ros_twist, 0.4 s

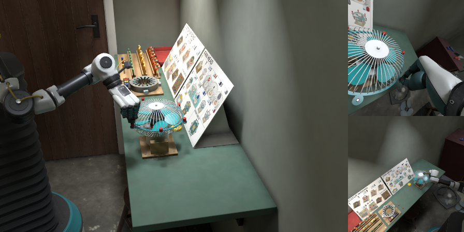R 402 -536 170, 1 -1 -100, 32 -95 1, 0, tips 15 38 125, 18 48 125, 6 44 69, -9 40 61, -21 40 55. Base. Camera -88 -1585 848, 47 73 -50, 84 -54 -1

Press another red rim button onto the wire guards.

twist: {linear: {x: 0.006, y: 0.021, z: 0.056}, angular: {x: 0.02, y: 0.01, z: 0.09}}
gripper: {position: 0.000}
thumb: {thumb_x: -0.003, thumb_y: -0.024, thumb_z: 0.004}
index: {index_x: -0.004, index_y: 0.030, index_z: 0.006}
middle: {middle_x: 0.000, middle_y: 0.000, middle_z: 0.008}
ring: {ring_x: -0.001, ring_y: 0.001, ring_z: 0.003}
little: {little_x: -0.001, little_y: 0.000, little_z: 0.005}
cmd_vel: {linear: {x: 0.000, y: 0.000}, angular: {z: 0.000}}
